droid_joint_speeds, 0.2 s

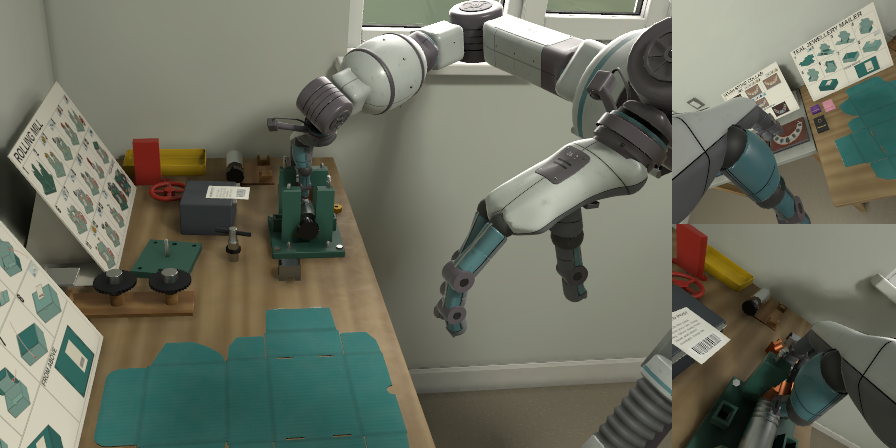R joints 50 91 -38 116 56 -102 127, 497 -653 95, 0 -1 -100, -20 -98 1, 23, tips 22 36 153, 33 79 154, 9 79 155. L joints 7 128 36 134 89 -58 72, 564 209 372, 0 0 -100, -100 0 0, 119, tips 21 13 152, 30 -130 154, 6 -130 154. Torso joints 462. Base. Camera 952 702 758, -33 -82 -47, -94 34 5

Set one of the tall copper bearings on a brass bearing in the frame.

[0.00, 0.00, 0.00, 0.00, 0.00, 0.00, 0.00, 0.79, -0.001, -0.028, 0.004, 0.002, 0.020, 0.003, 0.001, 0.023, 0.006, 0.00, 0.00, 0.00, 0.00, 0.00, 0.00, 0.00, 0.00, 0.000, 0.000, 0.000, 0.000, 0.000, 0.000, 0.000, 0.000, 0.000, 0.000, 0.000, 0.000, 0.00]
